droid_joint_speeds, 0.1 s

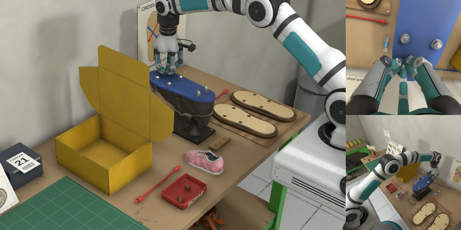R joints 5 53 58 0 69 -50, 757 -60 1007, 0 0 -100, 70 71 -1, 10, tips 0 -13 146, 12 -4 147, 8 10 146, -7 11 146, -13 -4 146. Torso joints 722. Base. Camera -311 1224 1906, 52 -65 -55, -77 -64 3

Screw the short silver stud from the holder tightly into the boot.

[0.00, 0.04, -0.06, -0.01, 0.06, 1.99, 1.00, 0.000, 0.000, 0.000, 0.000, 0.000, 0.000, 0.000, 0.000, 0.000, 0.000, 0.000, 0.000, 0.000, 0.000, 0.000, 0.000, 0.000, 0.000, 0.00]
